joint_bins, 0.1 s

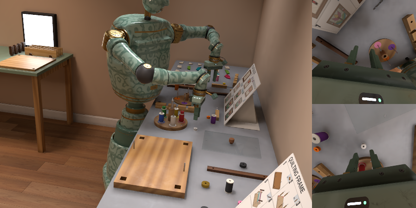R joints 79 13 -86 79 106 -105 75, 505 -38 81, 0 -1 -100, 40 -91 1, 34. L joints 79 87 -83 137 113 -100 60, 312 349 154, -1 -1 -100, -35 -94 1, 35. Torso joints 332. Base. Camera 1417 -1340 778, -63 68 -38, 72 70 6

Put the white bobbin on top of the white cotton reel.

128 128 128 128 128 128 128 77 125 142 127 123 126 138 110 81 128 128 128 128
